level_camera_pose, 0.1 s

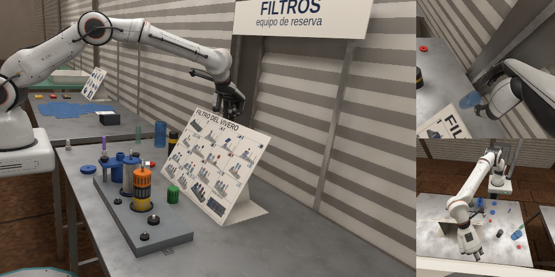R 85 310 1237, -1 100 -1, 49 1 87, 74, tips 22 19 176, 34 114 178, 9 115 178, -14 57 94, -30 56 85. Base. Camera 507, 3 29 96, 100 -9 0
R521577559499600499549501587074t500500500i500500500m500500500r500500500l500500500 B500500500

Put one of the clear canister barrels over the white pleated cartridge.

R521584559499600500547500588075
